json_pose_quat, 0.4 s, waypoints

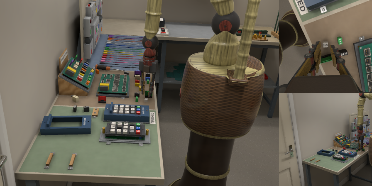R 380 -52 65, 0 0 -100, 98 -17 0, 27. Base. Camera 285 1449 797, 8 -89 -44, -99 -11 5
{"arm": {"position": [0.380, -0.052, 0.065], "rotation": [0.001, 0.766, 0.642, 0.001], "gripper": 0.027}, "base": [0.000, 0.000, 0.000]}

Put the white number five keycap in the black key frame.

{"arm": {"position": [0.381, -0.054, 0.040], "rotation": [0.001, 0.766, 0.643, -0.001]}}
